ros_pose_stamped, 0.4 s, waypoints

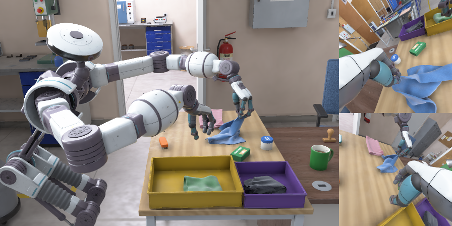R 717 -185 144, 6 6 -100, 71 70 9, 43, tips 21 27 153, 29 90 155, 6 89 155. L 943 79 116, 3 -5 -100, -54 84 -6, 0, tips 23 -44 155, 34 -61 154, 6 -67 155. Base. Camera 621 -1490 757, -3 93 -37, 100 2 -3
right_pose: {position: {x: 0.7169, y: -0.1853, z: 0.1441}, orientation: {x: 0.386, y: 0.921, z: 0.040, w: 0.018}}
right_gripper: {position: 0.0425}
right_thumb: {thumb_x: 0.0210, thumb_y: 0.0265, thumb_z: 0.1529}
right_index: {index_x: 0.0294, index_y: 0.0896, index_z: 0.1548}
right_middle: {middle_x: 0.0056, middle_y: 0.0893, middle_z: 0.1547}
left_pose: {position: {x: 0.9430, y: 0.0788, z: 0.1159}, orientation: {x: -0.282, y: 0.959, z: -0.030, w: 0.009}}
left_gripper: {position: 0.0000}
left_thumb: {thumb_x: 0.0225, thumb_y: -0.0444, thumb_z: 0.1547}
left_index: {index_x: 0.0342, index_y: -0.0606, index_z: 0.1543}
left_middle: {middle_x: 0.0057, middle_y: -0.0675, middle_z: 0.1545}
base: {forward: 0.0000, left: 0.0000, turn_left: 0.000}

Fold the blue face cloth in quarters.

right_pose: {position: {x: 0.7168, y: -0.1852, z: 0.1441}, orientation: {x: 0.386, y: 0.921, z: 0.041, w: 0.018}}
right_gripper: {position: 0.0427}
right_thumb: {thumb_x: 0.0210, thumb_y: 0.0267, thumb_z: 0.1529}
right_index: {index_x: 0.0294, index_y: 0.0895, index_z: 0.1548}
right_middle: {middle_x: 0.0058, middle_y: 0.0889, middle_z: 0.1545}
left_pose: {position: {x: 0.9467, y: 0.0778, z: 0.1060}, orientation: {x: -0.274, y: 0.961, z: -0.026, w: 0.008}}
left_thumb: {thumb_x: 0.0251, thumb_y: -0.0787, thumb_z: 0.1405}
left_index: {index_x: 0.0282, index_y: -0.0439, index_z: 0.1468}
left_middle: {middle_x: 0.0067, middle_y: -0.0579, middle_z: 0.1498}
base: {forward: -0.0001, left: 0.0000, turn_left: 0.000}
